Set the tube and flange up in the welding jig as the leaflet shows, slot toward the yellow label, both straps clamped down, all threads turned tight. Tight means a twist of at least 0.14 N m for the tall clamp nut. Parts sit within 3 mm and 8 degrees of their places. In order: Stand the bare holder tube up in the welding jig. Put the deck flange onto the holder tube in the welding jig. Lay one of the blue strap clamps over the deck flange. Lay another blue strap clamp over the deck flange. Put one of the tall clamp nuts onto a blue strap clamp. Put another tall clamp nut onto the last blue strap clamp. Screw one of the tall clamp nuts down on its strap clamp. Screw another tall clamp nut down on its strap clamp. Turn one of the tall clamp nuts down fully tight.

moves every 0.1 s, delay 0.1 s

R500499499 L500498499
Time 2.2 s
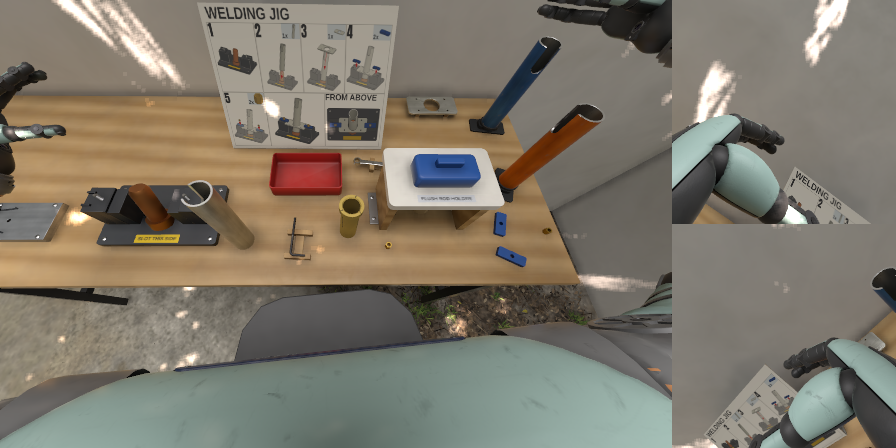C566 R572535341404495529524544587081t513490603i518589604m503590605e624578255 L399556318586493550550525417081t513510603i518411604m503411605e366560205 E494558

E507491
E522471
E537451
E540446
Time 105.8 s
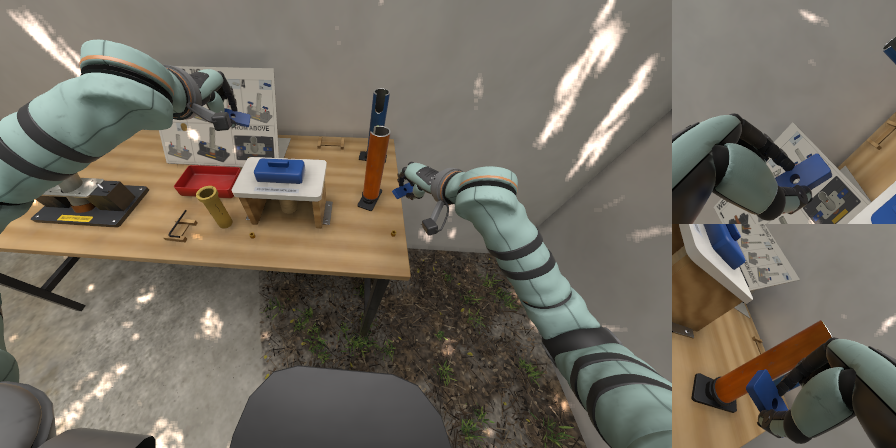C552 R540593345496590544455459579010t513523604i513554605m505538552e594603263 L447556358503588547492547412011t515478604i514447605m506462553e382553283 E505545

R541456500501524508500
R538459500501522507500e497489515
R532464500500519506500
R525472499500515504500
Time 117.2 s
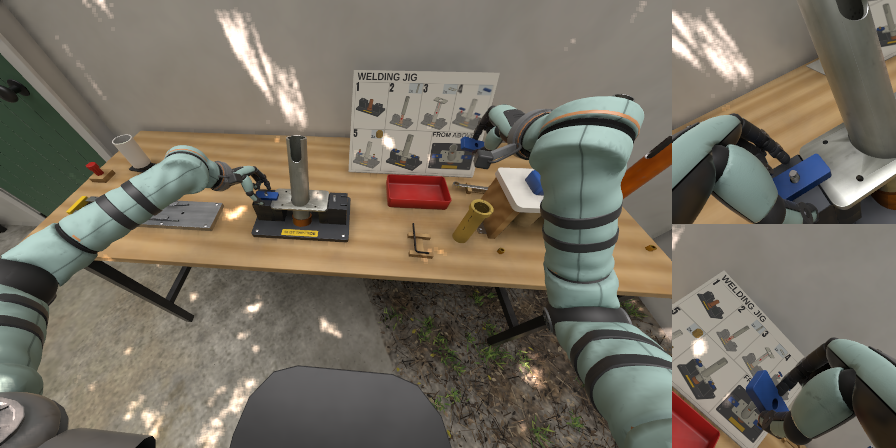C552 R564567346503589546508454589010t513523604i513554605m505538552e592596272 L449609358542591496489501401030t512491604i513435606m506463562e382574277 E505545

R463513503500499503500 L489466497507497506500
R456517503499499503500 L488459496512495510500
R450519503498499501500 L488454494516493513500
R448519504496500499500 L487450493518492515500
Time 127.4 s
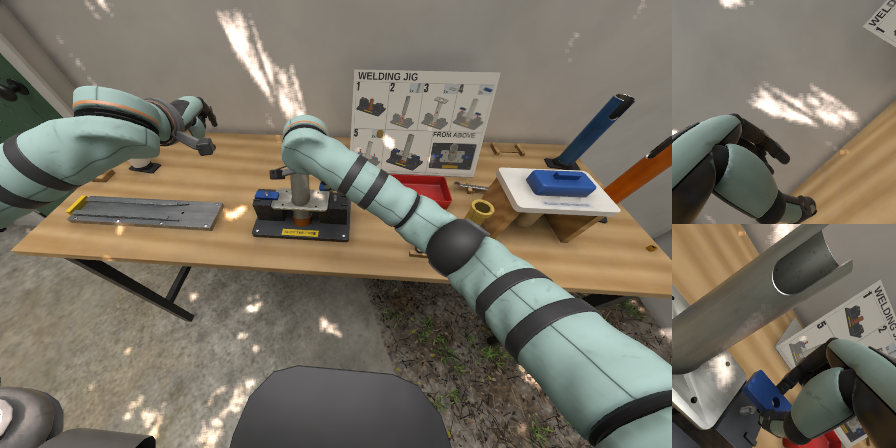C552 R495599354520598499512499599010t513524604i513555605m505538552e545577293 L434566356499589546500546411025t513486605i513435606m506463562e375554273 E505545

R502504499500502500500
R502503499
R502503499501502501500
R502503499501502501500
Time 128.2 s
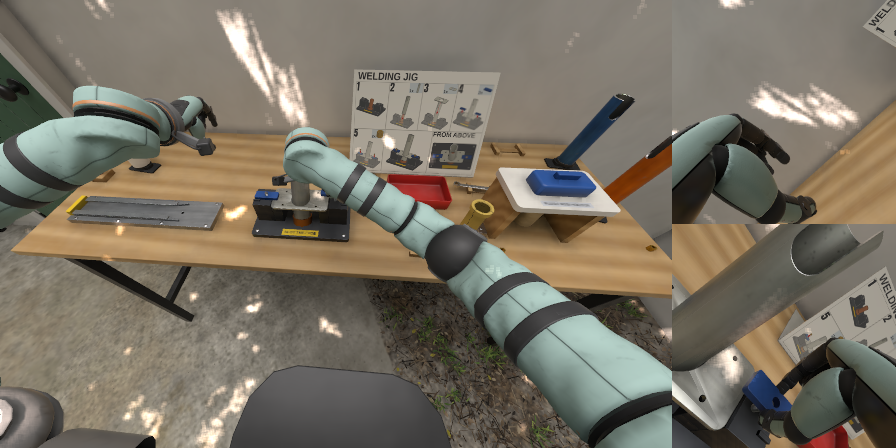C552 R495604354519598498517498599010t513524604i513555605m505538552e545579292 L434566356499589546500546411025t513486605i513435606m506463562e375554273 E505545

R501503499
R501503498
R501504498
R501504499
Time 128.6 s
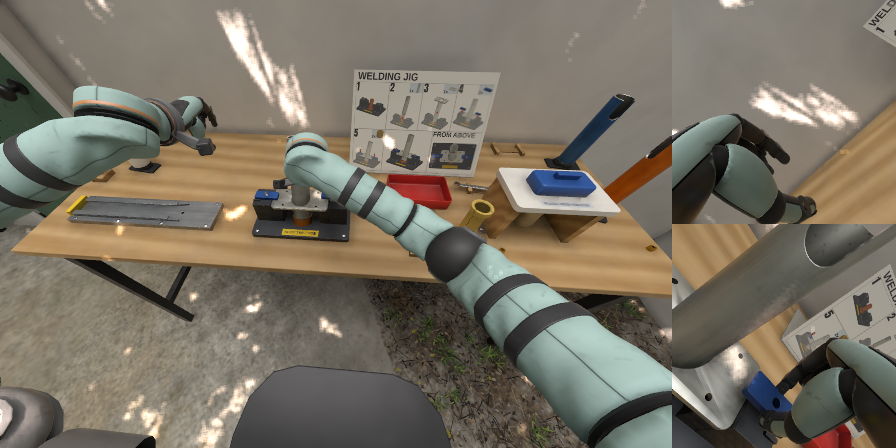C552 R495606354520598499517498599010t512523604i513555605m505538552e545580292 L434566356499589546500546411025t513486605i513435606m506463562e375554273 E505545

R501497499
hold
hold
hold
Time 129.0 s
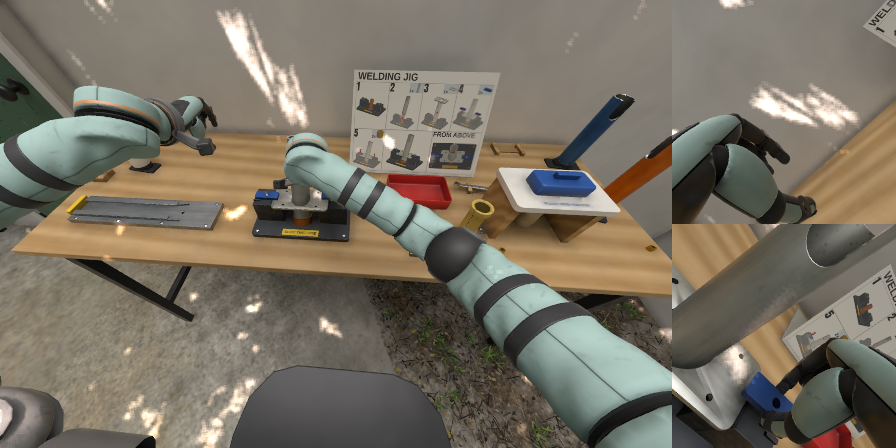C552 R495606354520598498517498599010t511523604i513554605m505538552e545580292 L434566356499589546500546411025t513486605i513435606m506463562e375554273 E505545

hold
R501498498
R501497498
R501491498t503516495
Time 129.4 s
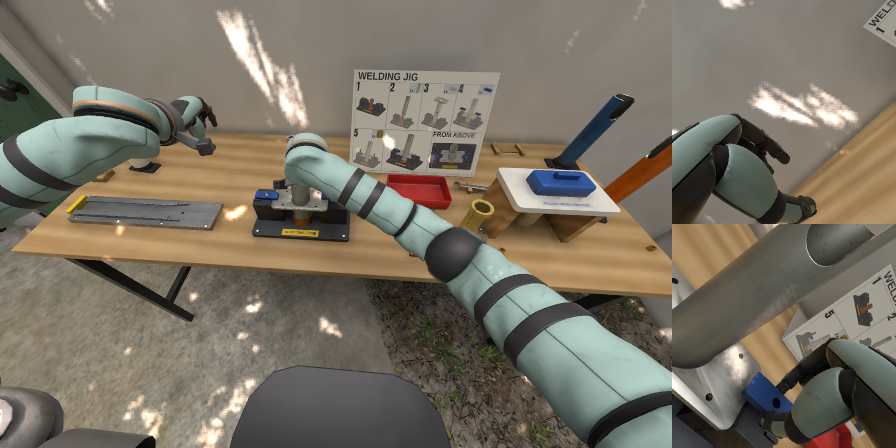C552 R495606354519598499517498599010t511523604i513554605m505538552e545580292 L434566356499589546500546411025t513486605i513435606m506463562e375554273 E505545

R501485498
R501480498
R501478498
R500481498500501500500
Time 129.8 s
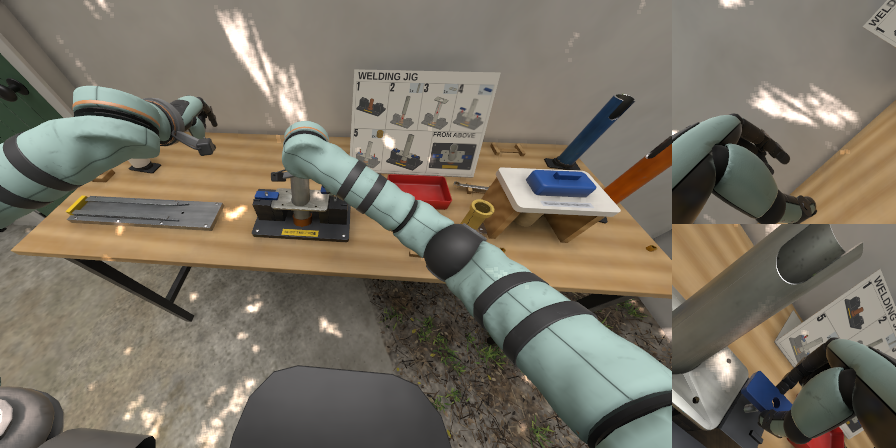C552 R495599353519598499517498599010t513523604i513554605m505538552e544578292 L434566356499589546500546411025t513486605i513435606m506463562e375554273 E505545

R500486498
hold
hold
hold
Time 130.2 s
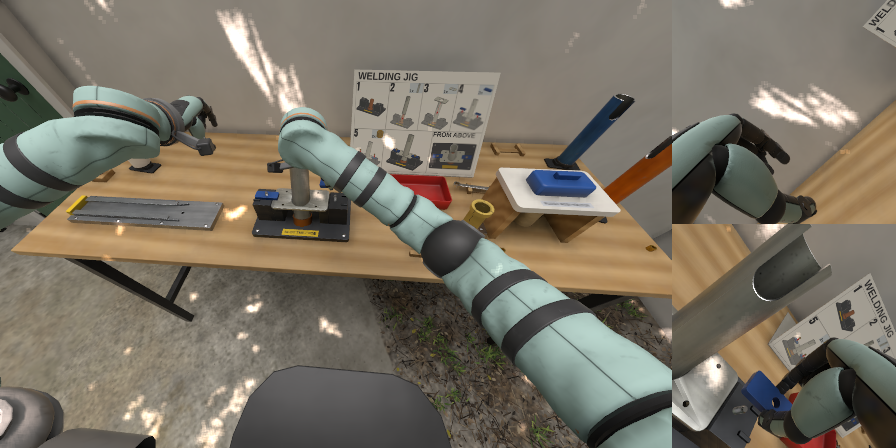C552 R495596353519598498518498598010t513523604i513554605m505538552e543577293 L434566356499589546500546411025t513486605i513435606m506463562e375554273 E505545

R503503499499498504500
R504509499498496508500
R505512500497495510500
R506514500497495510500
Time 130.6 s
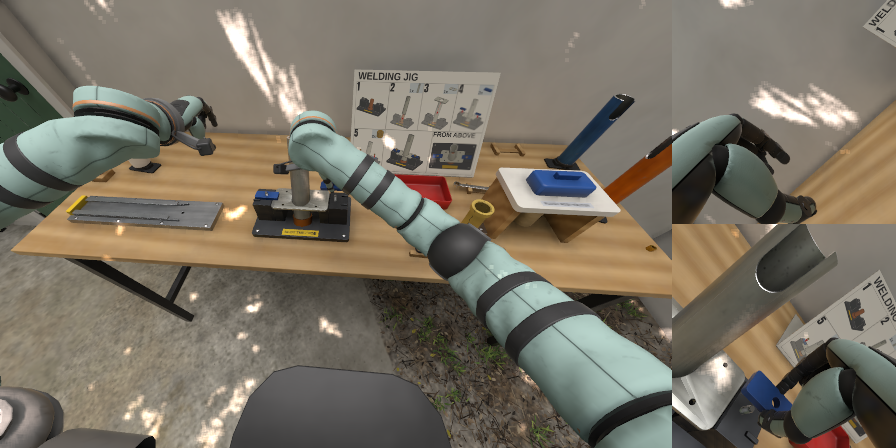C552 R496600354510599496513503599010t513523604i513554605m505538552e548580292 L434566356499589546500546411025t513486605i513435606m506463562e375554273 E505545

R504512499498496508500
R502509499
R502505499500500502500
R501500499500500501500
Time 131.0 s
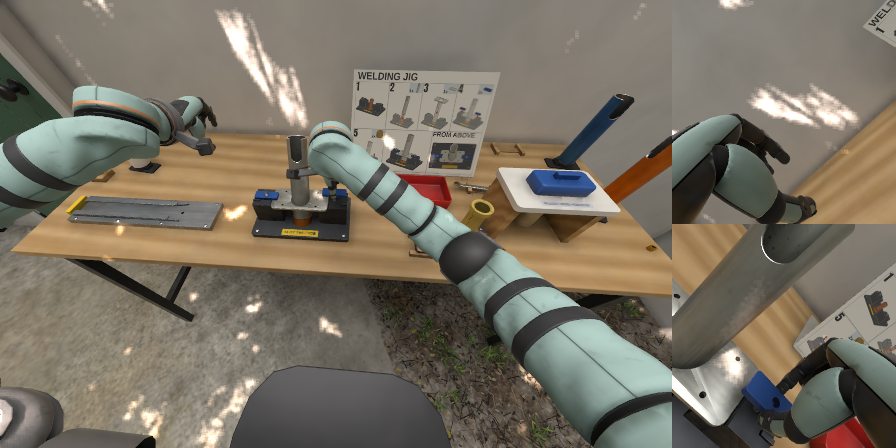C552 R496605354502600495509505599010t513523604i513554605m505538552e552583291 L434566356499589546500546411025t513486605i513435606m506463562e375554273 E505545

hold
hold
hold
R501500499
R501502499
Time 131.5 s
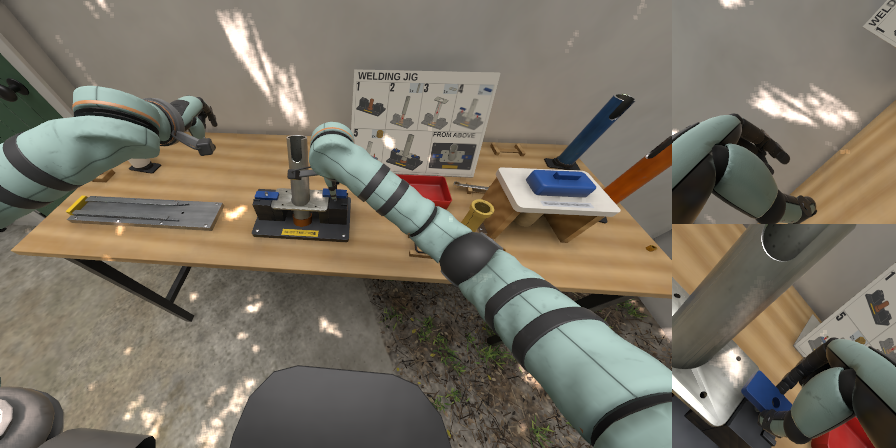C552 R496605354502600494509505599010t513523604i513554605m505538552e552583291 L434566356499589546500546411025t513486605i513435606m506463562e375554273 E505545

R501503498
R501504498
R501504499
R501504499
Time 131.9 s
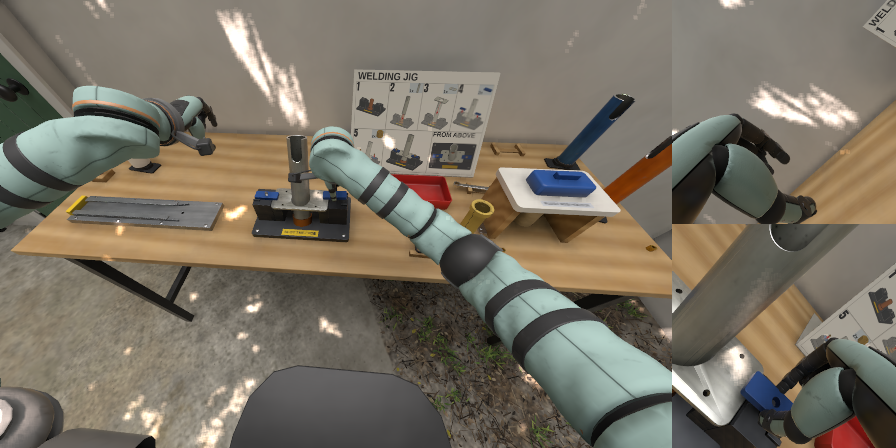C552 R496607354502600495509505599010t513524604i513555605m505538552e552584291 L434566356499589546500546411025t513486605i513435606m506463562e375554273 E505545

R501503498
R501503498
R501503498
R501503498
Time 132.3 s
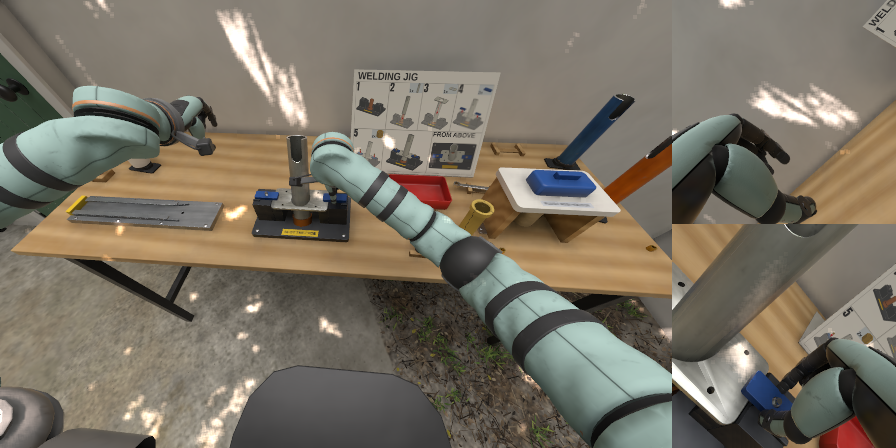C552 R496610354502600494509505599010t513524604i513555605m505538552e552585290 L434566356499589546500546411025t513486605i513435606m506463562e375554273 E505545

hold
hold
R501498499
hold
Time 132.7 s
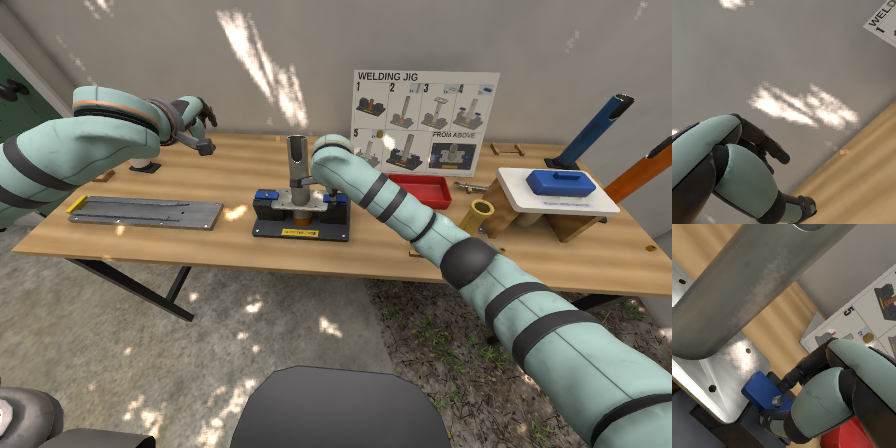C552 R496610354502600495509505599010t513524604i513555605m505538552e552585290 L434566356499589546500546411025t513486605i513435606m506463562e375554273 E505545

hold
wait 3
Rt500508498i501492498
Rt500501500i500499500
Rt500499500i500501500
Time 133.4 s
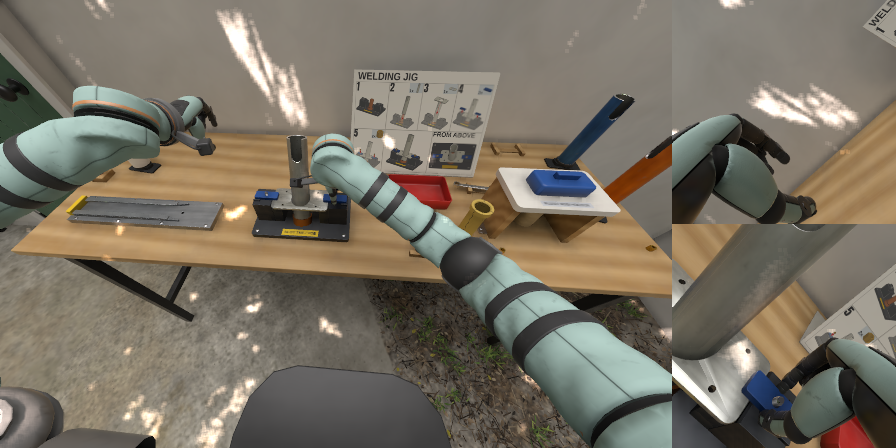C552 R497610354502600494509505599010t513524604i513555605m505538552e552585290 L434566356499589546500546411025t513486605i513435606m506463562e375554273 E505545

Rt500499500i500502500
Rt500498500i500502500
Rt500497500i500503500
Rt500492500i500508500m500499504
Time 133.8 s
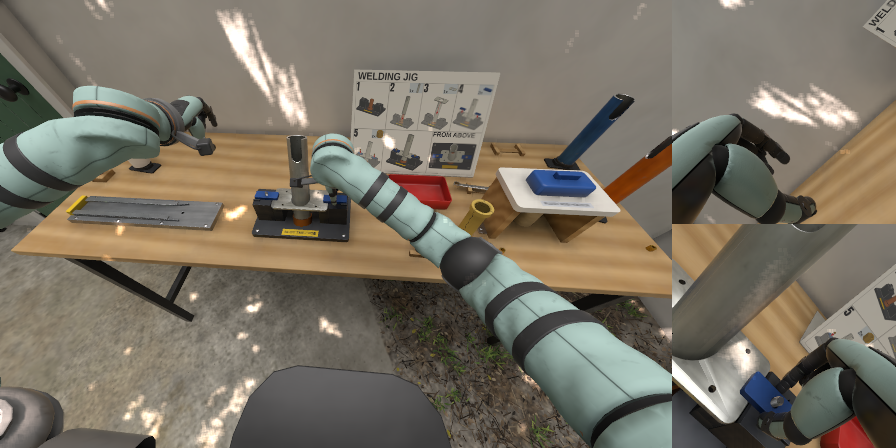C552 R497610354502600494509505599014t513521604i512557605m505538552e552585290 L434566356499589546500546411025t513486605i513435606m506463562e375554273 E505545

Ri500510500m500500505
Rt500495500i500509500m500500506
Ri500507500m500500505
Rm500500504
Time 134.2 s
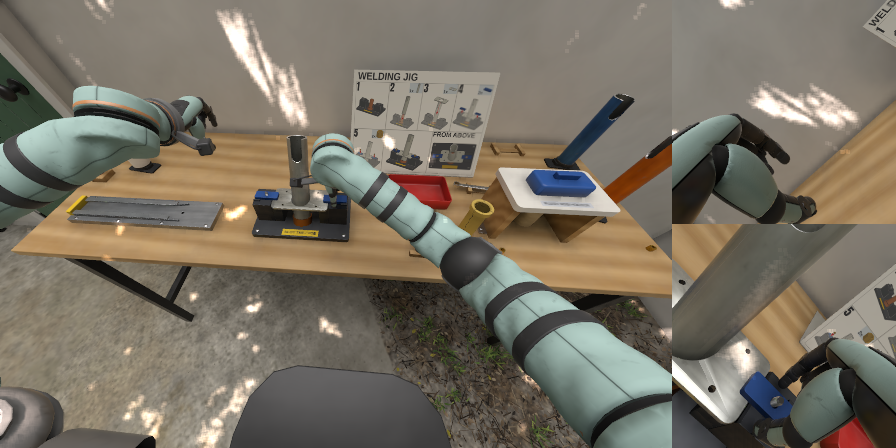C552 R497610354502600495509505599025t512514604i512566605m505537558e552585290 L434566356499589546500546411025t513486605i513435606m506463562e375554273 E505545

Ri501502500m500499504
R501493499i501500500
R501483499i500497500e501489506
R507476498503499501500i499496500
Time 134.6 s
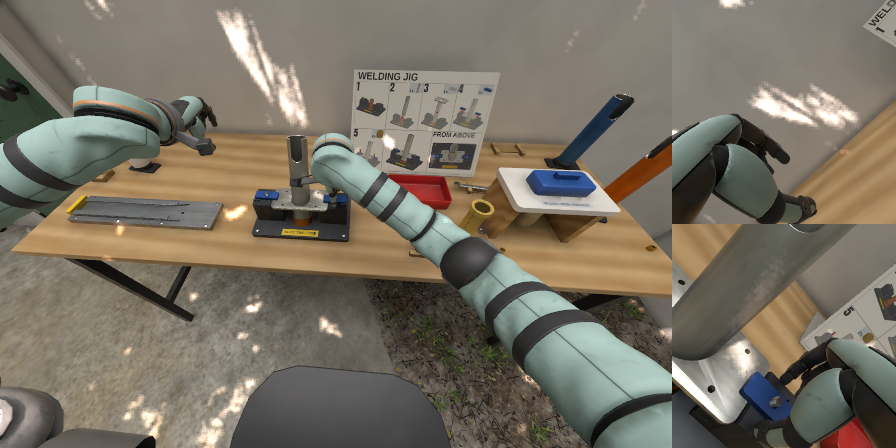C552 R497609354502600494509505599026t512514604i513569605m505536562e552585290 L434566356499589546500546411025t513486605i513435606m506463562e375554273 E505545

R519474496509498502500
R533473494514497502500i500498500
R544473492518496503500
R549474490520495503500
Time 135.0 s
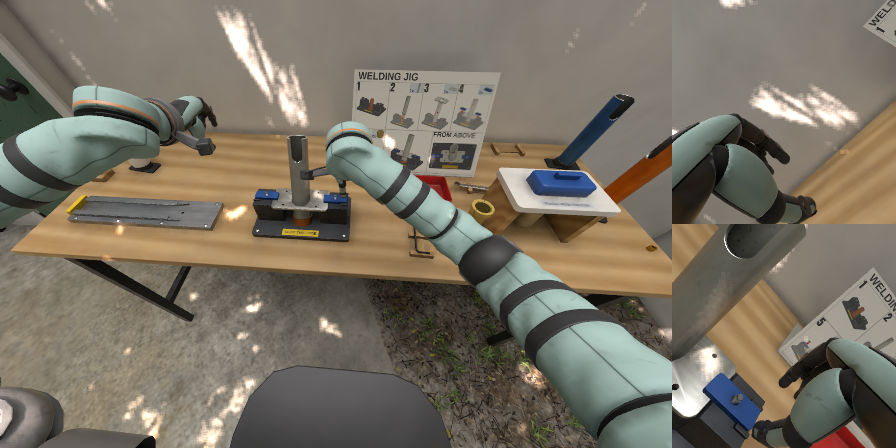C552 R504598353500600507506493600025t512514604i512565605m505536563e562585290 L434566356499589546500546411025t513486605i513435606m506463562e375554273 E505545

R550475490519495503500e559504480
R550474491517495502500e557498478
R550474491514496500500e553494477
R550474491511496498500
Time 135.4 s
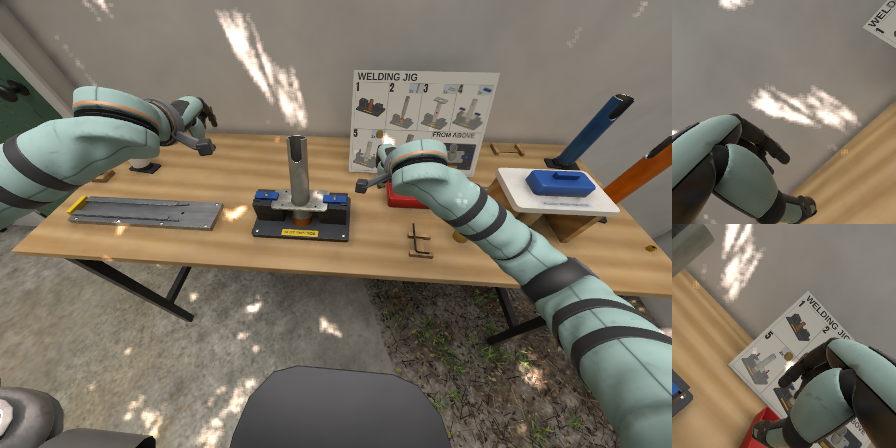C552 R525587351494593535499465594024t512514604i513565605m505536563e587587282 L434566356499589546500546411025t513486605i513435606m506463562e375554273 E505545

R550473492507496496500
R549473493504496495500
R548474493502497494500
R544476494500498494500
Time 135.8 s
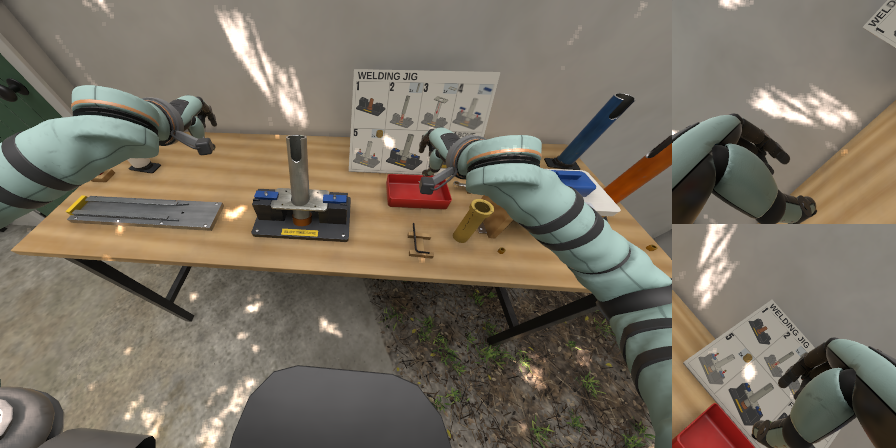C552 R549574347497589546490453588024t512514604i513565605m505536563e611578269 L434565356499589546500546411025t513486605i513435606m506463562e375554273 E505545

R537479495500498495500
R528483496500498496500
R520488497500499497500
R512493498500499498500
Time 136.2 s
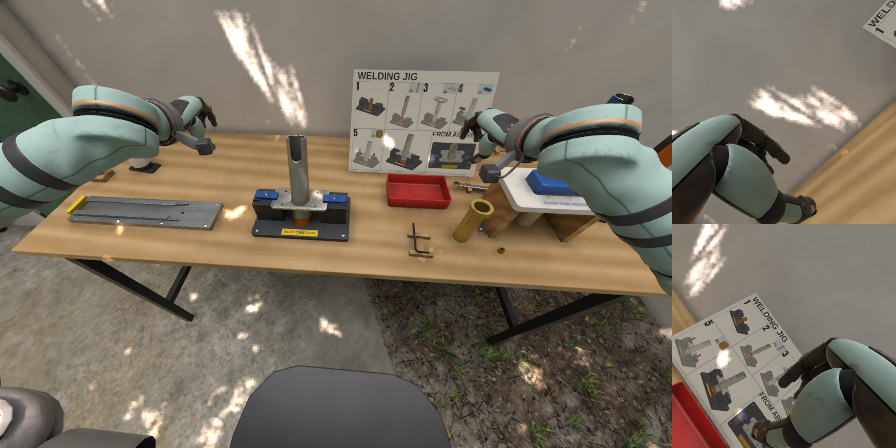C552 R564566345502588547484454588024t512514604i513565605m505536563e619570262 L434565356499589546500546411025t513486605i513435606m506463562e375554273 E505545

hold
hold
hold
hold
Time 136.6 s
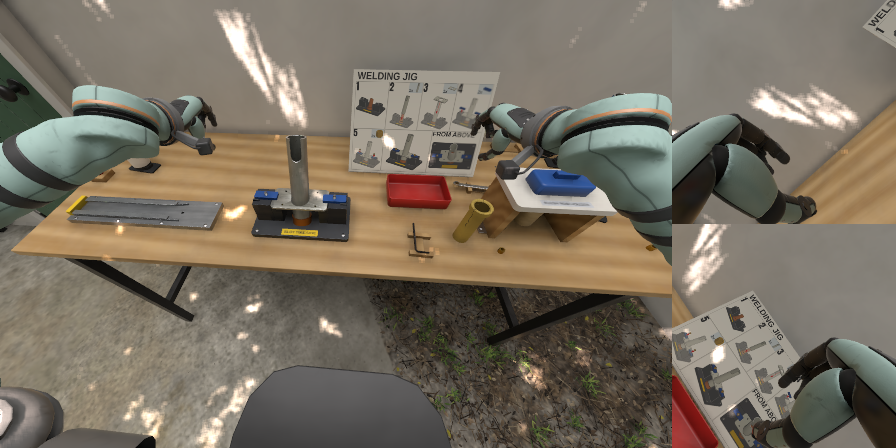C552 R566565345503588547483454587024t512514604i513565605m505536563e620570261 L434565356499589546500546411025t513486605i513435606m506463562e375554273 E505545

hold
R499499499
hold
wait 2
B500498500
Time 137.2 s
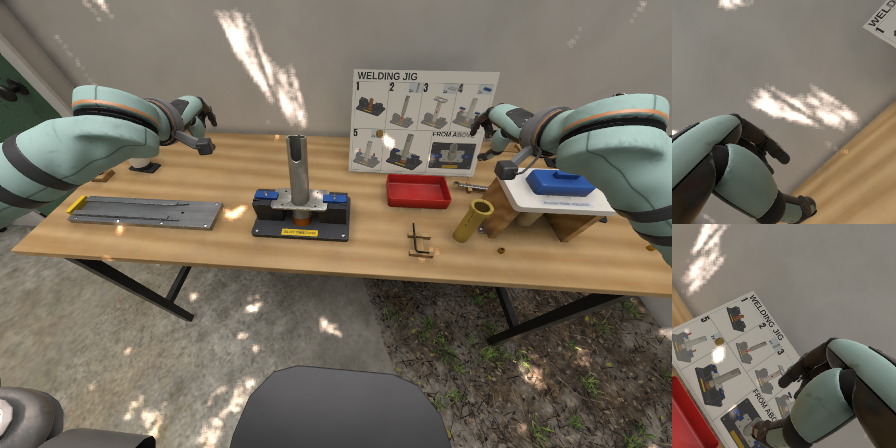C552 R566565345503588547483454587024t512514604i513565605m505536563e620570261 L434565356499589546500546411025t513486605i513435606m506463562e375554273 E505545

B500492500
B500484500
B500476500
B500468500
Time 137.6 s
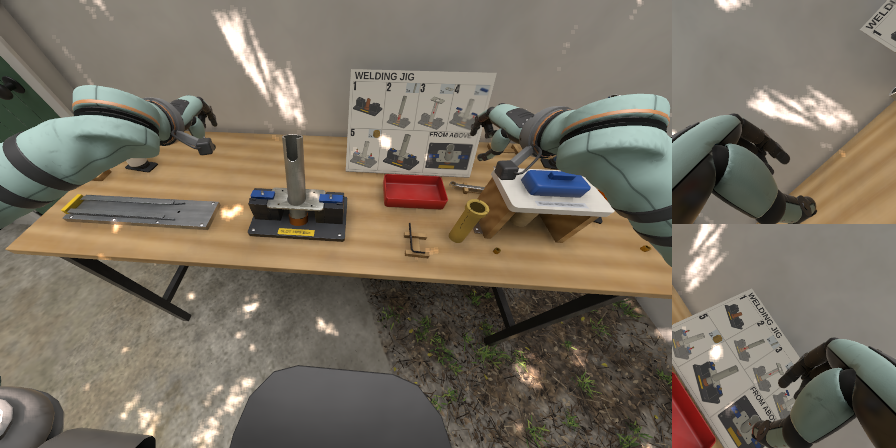C552 R567565345503588546483455587024t512514604i513565605m505536563e620570261 L435566356499589546501546411025t513486605i513435606m506463562e375554273 E505545

B500461500
B500454499
B499448499
B499443500
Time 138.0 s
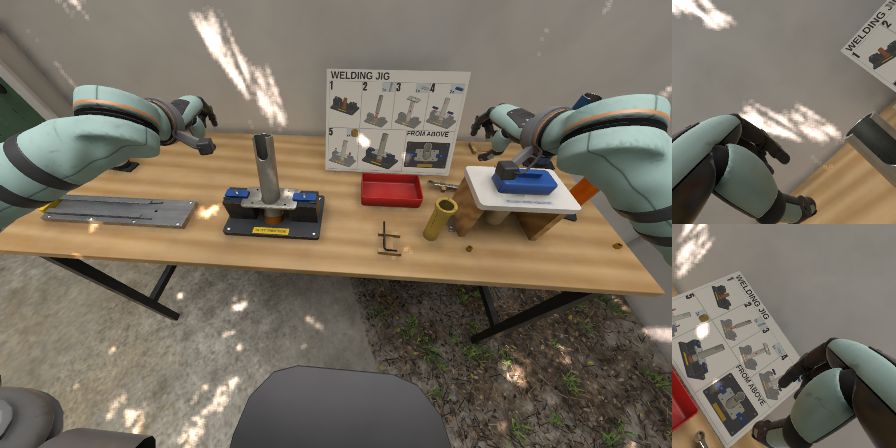C552 R566565345503589546483455587024t512514604i513565605m505536563e621570261 L435566356499589546500546411025t513486605i513435606m506463562e376554273 E505545

B500438500
B500435499
B500433499
B500431500
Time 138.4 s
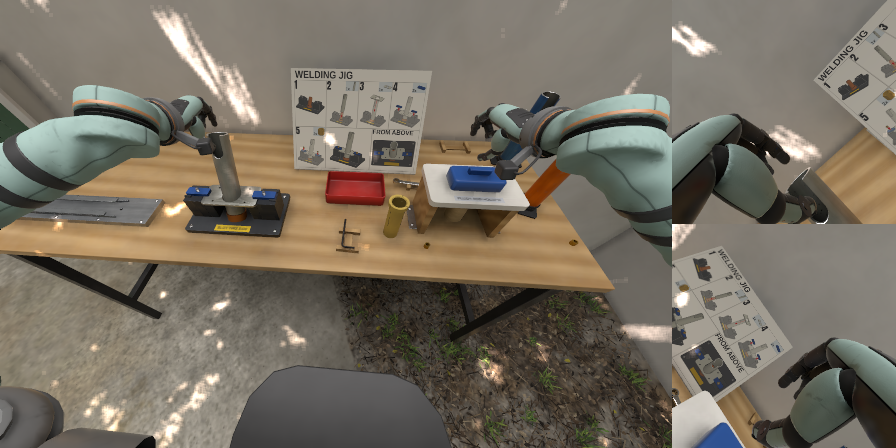C552 R566565345503588547483455587024t512514604i513565605m505536563e616570261 L434565356499589546500546411025t513486605i513435606m506463562e371554274 E505545

B499431500
B499431499
B500433499
B500436500
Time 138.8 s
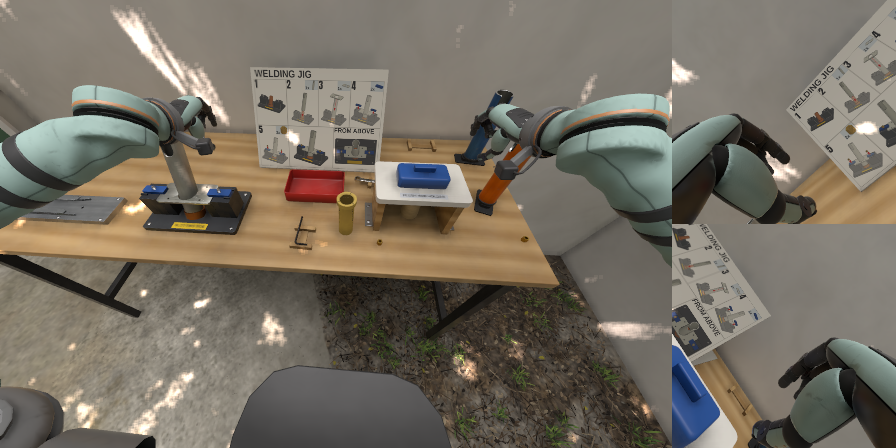C552 R566565345502588547483454587024t512514604i513565605m505536563e616570262 L434565356499589546500546411025t513486605i513435606m506463562e371554274 E505545

B500440500
B500444499
B500450499
B499456500
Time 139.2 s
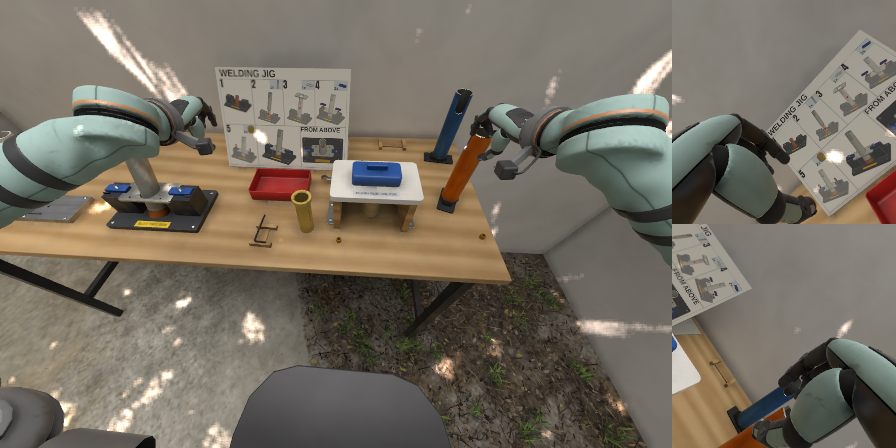C552 R566566345502589546483454587024t512514604i513565605m505536563e616570261 L434565356498589546500546411025t513486605i513435606m506463562e371554273 E505545

B499463500
B500470500
B500479500
R497498500 B500487500
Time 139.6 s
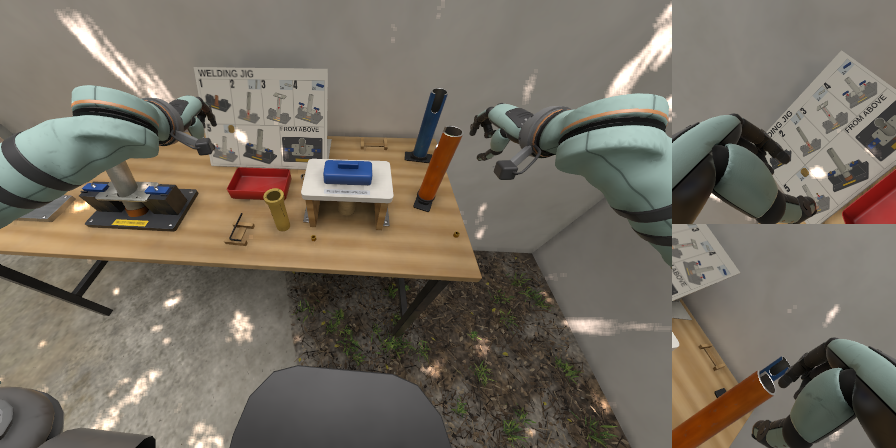C552 R565566346502588547483454587024t512514604i513565605m505536563e617570262 L434565356498589546500546411025t513486605i513435606m506463562e372554274 E505545

hold
hold
hold
hold
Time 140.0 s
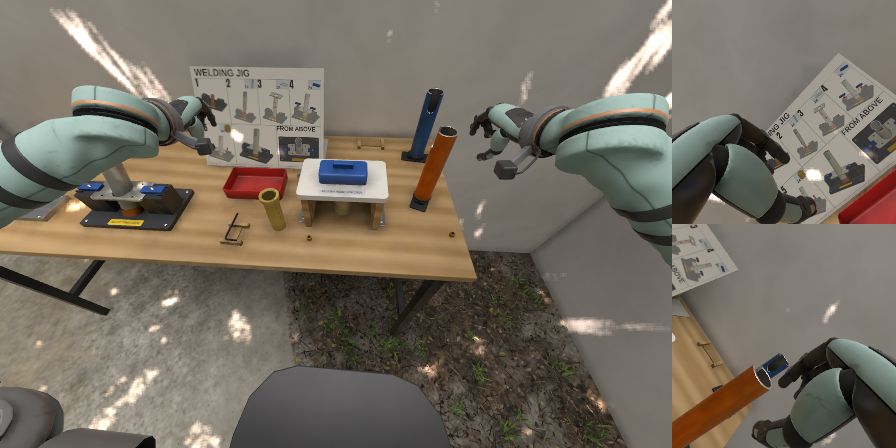C552 R566565345503588547483454587024t512514604i513565605m505536563e620570261 L434566356499589546500546411025t513486605i513435606m506463562e375554273 E505545

hold
hold
Le503510503
Le507527506
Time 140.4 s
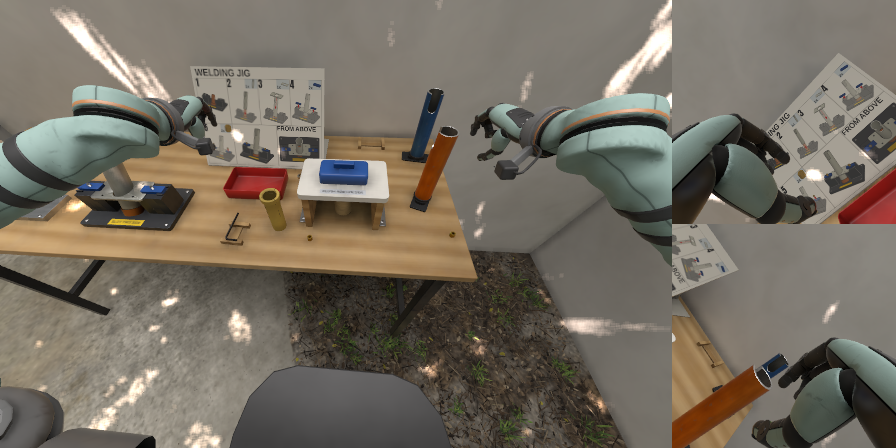C552 R566565345502588547483454587024t512514604i513565605m505536563e620570261 L434565356499589546500546411025t513486605i513435606m506463562e375554273 E505545

Le512539508
Le518545510
Le524546510
Le529545511
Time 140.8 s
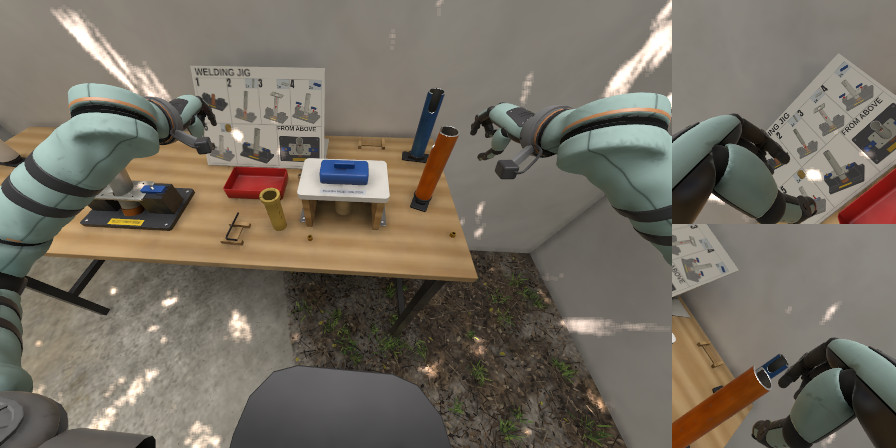C552 R566565345503588547483455587024t512514604i513565605m505536563e620570261 L434565356499589546500546411025t513486605i513435606m505463562e382574277 E505545

Le533543511
Le538541511
L501500498500499500500t500497500i500504500e539535509
L506505491500496498500t500495500i500506500e529525503
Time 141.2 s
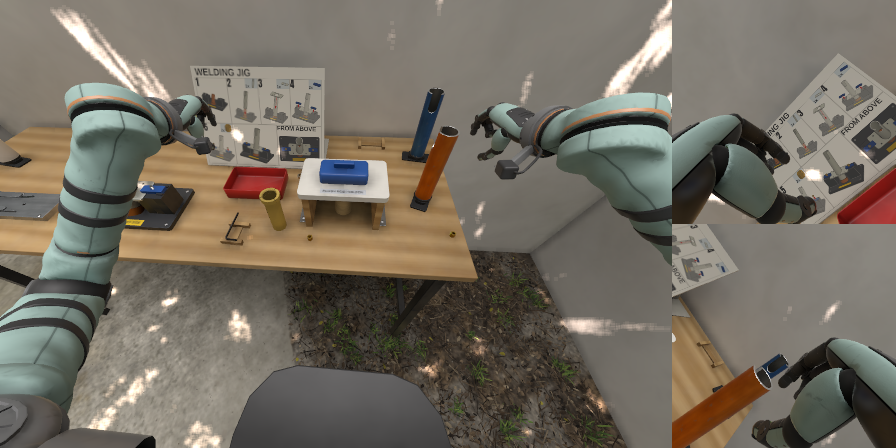C552 R566565345503588547483454587024t512514604i513565605m505536563e620570261 L434565356499589546500546411025t513486605i513435606m506463562e393588280 E505545

L512511483499493496500i500505500e519519498
L517518476498489494500i500504499
L521524471498486492500t501492498i501509498m500500498
L525528467497485490500t500499500i500500499m500501500
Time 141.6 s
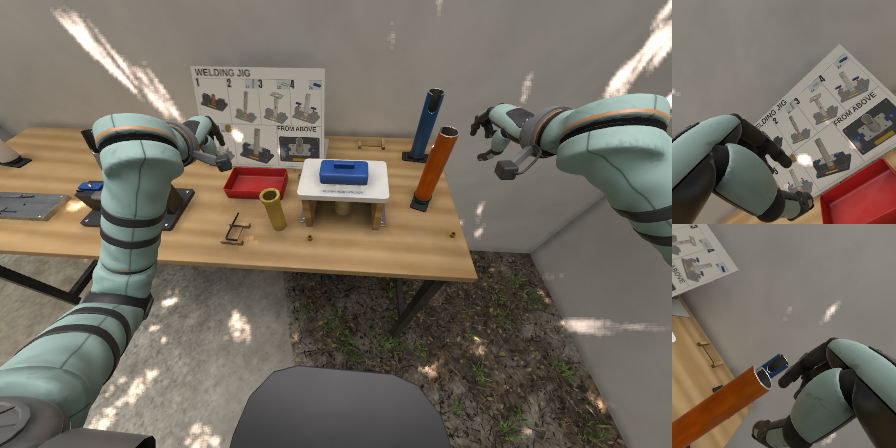C552 R566565345503588547483454587024t512514604i513565605m505536563e620570261 L440573348501590544516544411017t513482605i513441605m506463562e404599279 E505545

L527531466496484489500i500498501
L530534468496482488500m500500501
L532535471495482488500e548528475
L533536477495482487500e541521475
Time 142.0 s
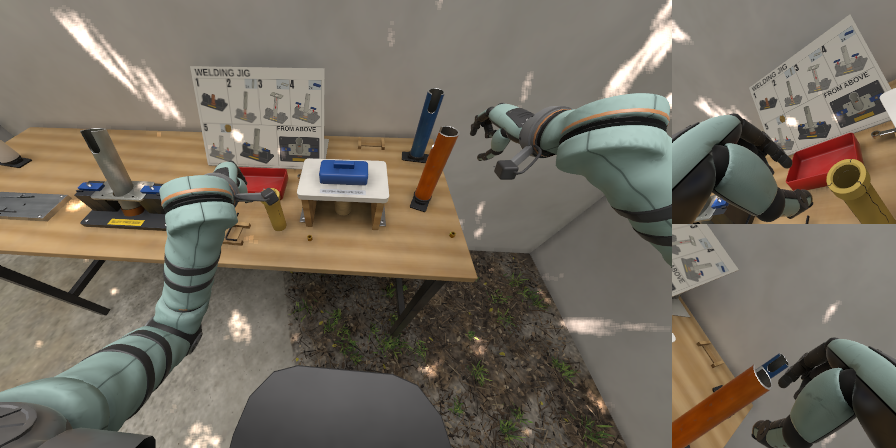C552 R566565345503589546483455587024t512514604i513565605m505536563e619570261 L454589333507591540548532418016t513481605i513440606m506463562e427616268 E505545

L534538483495481486500e538516474
L535539489495482485500e536512476
L534538494495484485500e531508480
L529533498495486487500e526504485
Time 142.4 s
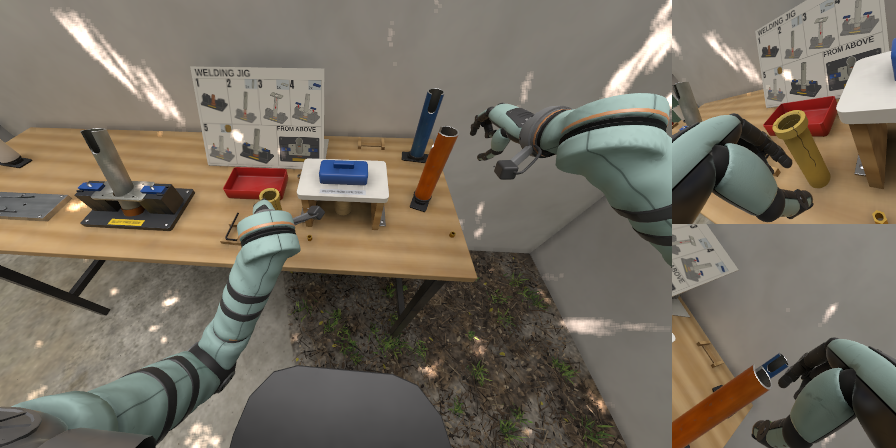C552 R566565345502589546483455587024t512514604i513565605m505536563e619570261 L468605328515592537571515432017t513481605i513440606m506463562e439621260 E505545

L524526501497488490500e520500492
L517518501498492492500e509499498
L510511501498496495500e502499503
L504504501499498497500e500499503
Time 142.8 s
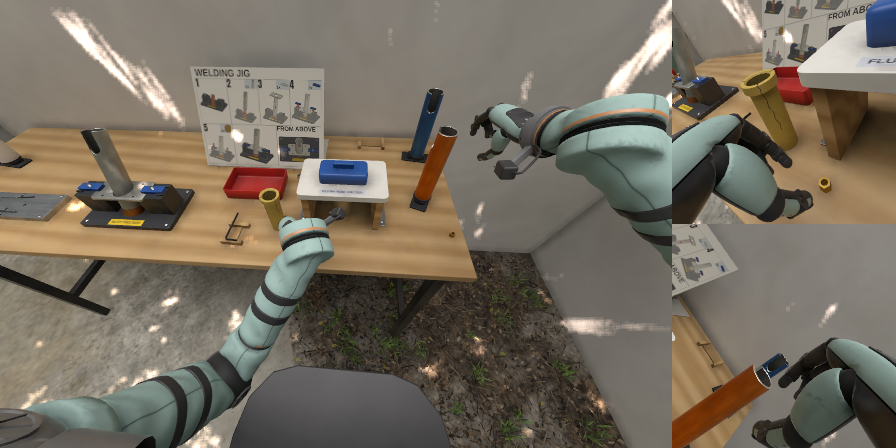C552 R566566345502588547483454587024t512514604i513565605m505536563e619570261 L478616328522591535583502444017t513481605i513440606m506463562e447622255 E505545

L500500500
hold
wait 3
L498499499
hold
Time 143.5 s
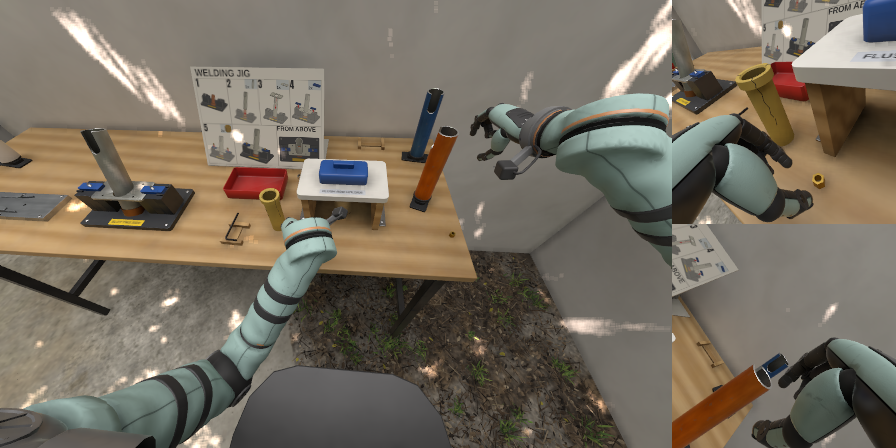C552 R566566345502588547483454587024t512514604i513565605m505536563e619570261 L478617329523591535583500445017t513481605i513440606m506463562e447622256 E505545

hold
L498500500
L497506504500502500500
L497512509500504500500
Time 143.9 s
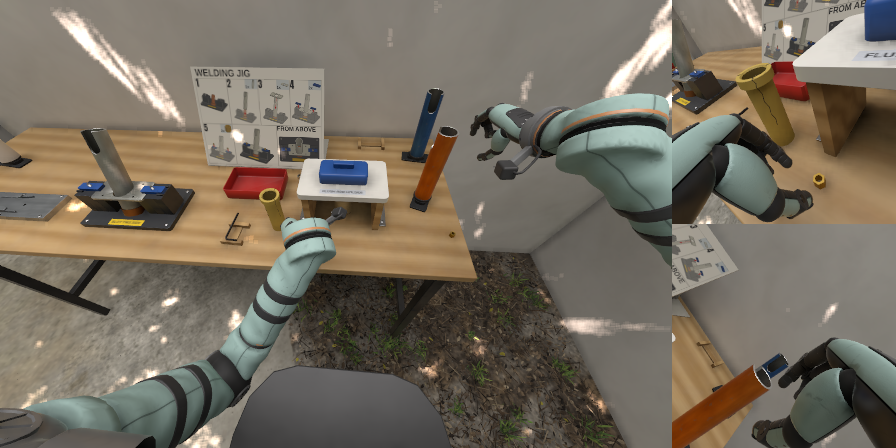C552 R566566345502588547483454587024t512514604i513565605m505536563e619570261 L478617329524591535583500445017t513481605i513440606m506463562e447622256 E505545

L497516511500505500500
L497518511500505500500
L499515509e480497509
L501512506501502500500
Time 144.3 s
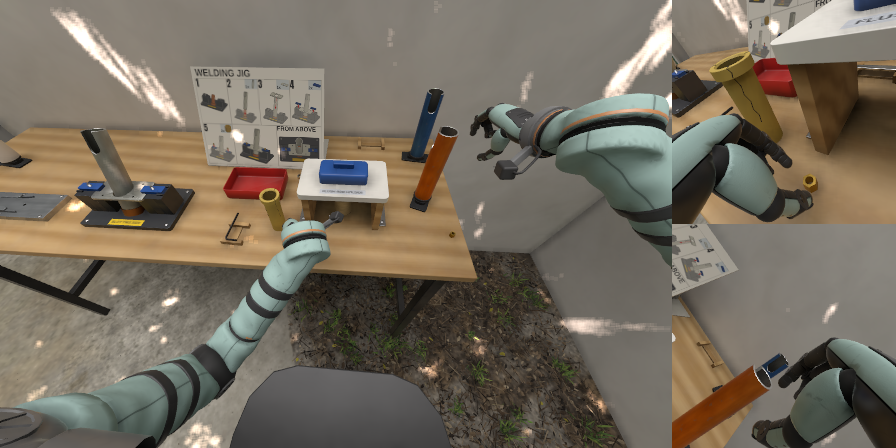C552 R566566345502588547483454587024t512514604i513565605m505536563e619570261 L477625333525591533579500439017t513481605i513440606m506463562e438622258 E505545

L501510504
L501508503
L500504501
hold
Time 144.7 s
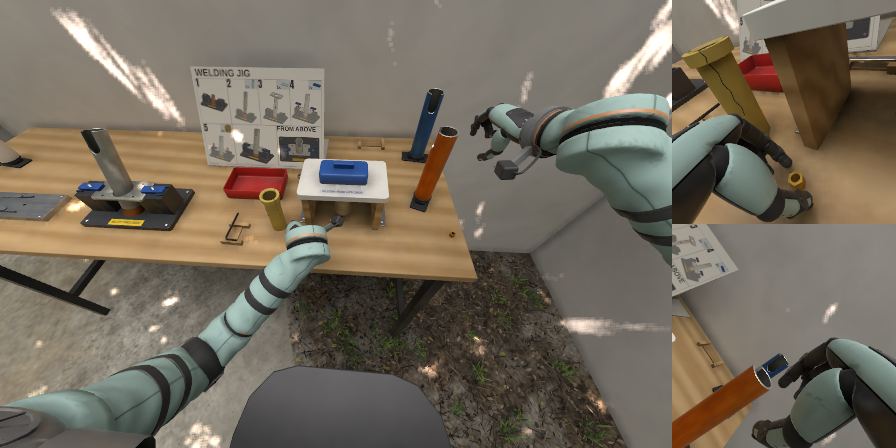C552 R566565345502588547483454587024t512514604i513565605m505536563e619570261 L478630336525591534578501438017t513481605i513440606m506463562e434621261 E505545

hold
Lt500496500i500504500
Lt500493500i500506500
Li500507500
Lt500494500i500507500
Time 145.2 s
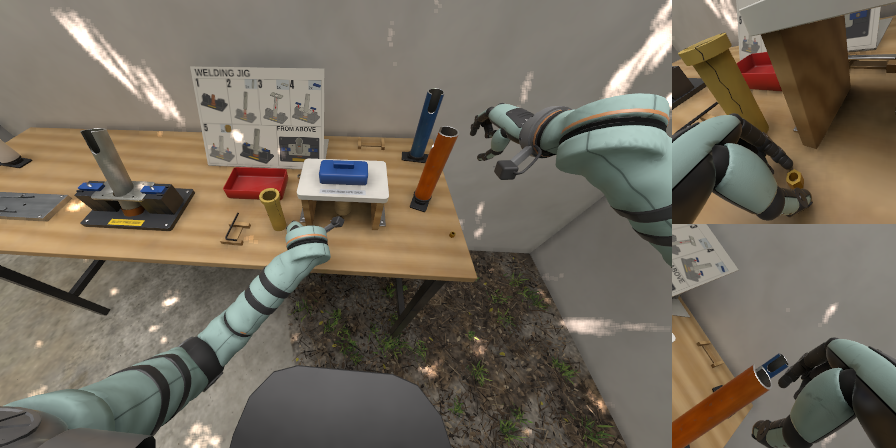C552 R566565345502588547483454587024t512514604i513565605m505536563e619570261 L478630336526591534578501438012t513478605i513443606m506463562e434621261 E505545

Lt500495500i501507500
Lt500495500i501507500
Lt500498499
Lt500495498i501507497
